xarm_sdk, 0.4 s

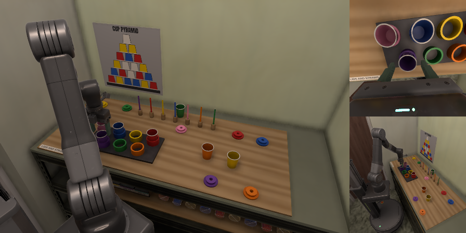R 355 343 102, 0 0 -100, 29 -96 0, 72. Base. Camera -145 -439 826, 65 47 -60, 58 -82 -1
arm.set_servo_cartesian([354.7, 343.5, 102.3, 179.9, -0.2, 16.8])
arm.set_gripper_position(554)
base.move(0.0, 0.0, 0.0)

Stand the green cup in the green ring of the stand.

arm.set_servo_cartesian([419.9, 317.4, 136.9, 180.0, -0.2, 16.8])
base.move(0.0, -0.1, 0.0)
